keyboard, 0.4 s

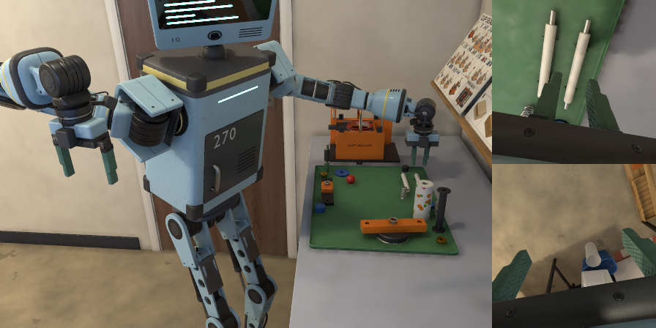R -355 393 832, 1 100 0, 91 -1 -42, 110. L 608 754 1523, -1 100 0, 99 1 -17, 30. Base. Camera 1627, -3 43 90, 100 7 0

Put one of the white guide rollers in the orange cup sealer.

L> d5 f31 s1
